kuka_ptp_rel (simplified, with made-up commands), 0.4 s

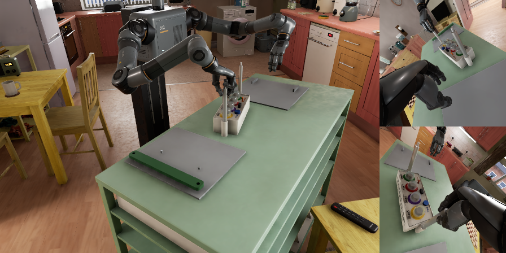R joints 32 49 -14 107 78 -82 -21, 586 -200 1073, 2 4 -100, 50 86 5, 10, tips 17 36 123, 25 61 124, 6 62 124, -14 43 56. L joints 42 59 -24 90 99 -85 -52, 595 265 1050, 0 0 -100, -17 98 0, 43, tips 16 -17 124, 26 -76 125, 6 -76 124, -13 -40 66. Torso joints 723. Base. Camera 1159 -1085 1512, -57 66 -49, 77 63 -5

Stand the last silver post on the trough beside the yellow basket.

R: PTP_REL {A1 0.01, A2 0.00, A3 0.00, A4 -0.05, A5 0.01, A6 0.01, A7 -0.05}
R: GRIP(15.7)
R: SET_thumb({thumb_x -1.0, thumb_y -10.0, thumb_z 2.3})
R: SET_index({index_x 0.1, index_y 6.0, index_z 1.2})
R: SET_middle({middle_x 0.0, middle_y 5.8, middle_z 1.2})
L: GRIP(43.1)
